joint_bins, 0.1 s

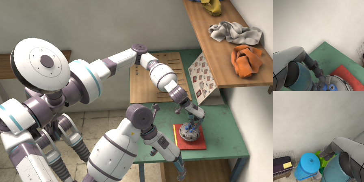R joints 108 14 -58 105 52 -114 70, 687 100 458, 0 1 -100, 100 0 0, 119, tips 21 -14 152, 30 130 154, 6 130 155. L joints -9 75 26 120 43 -69 62, 560 582 130, 0 -1 -100, -84 -54 0, 0, tips 9 -49 153, 36 -66 155, 9 -55 88. Torso joints 474. Base. Camera 959 -336 1351, -50 52 -69, 75 66 -4

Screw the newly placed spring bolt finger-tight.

128 128 128 128 128 128 128 255 128 128 128 128 128 128 128 128 128 128 128 128 128 128 128 128 0 132 131 128 125 125 128 128 128 128 128 128 128 128
